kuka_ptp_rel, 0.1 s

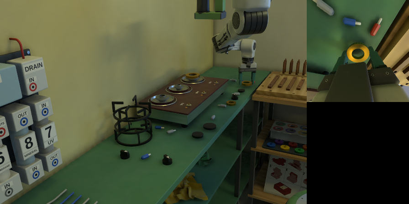R joints 48 65 80 45 -65 -79 -32, 487 -594 33, 1 0 -100, -87 -49 0, 65. Torso joints 488. Base. Camera -3 1261 658, 50 -79 -37, -86 -51 -6

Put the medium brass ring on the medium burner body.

PTP_REL {A1 -4.00, A2 0.29, A3 0.35, A4 6.35, A5 0.13, A6 -2.66, A7 -2.86}
GRIP(51.2)
